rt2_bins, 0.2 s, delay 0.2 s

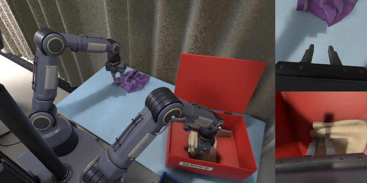R 468 -413 43, -12 -6 -99, 88 45 -14, 20. L 509 171 155, 3 -7 -100, 44 -90 7, 38. Base. Camera -22 -437 868, 53 45 -72, 65 -76 0

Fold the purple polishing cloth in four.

0 126 132 128 128 128 128 208 140 153 117 131 131 123 167 128 128 128
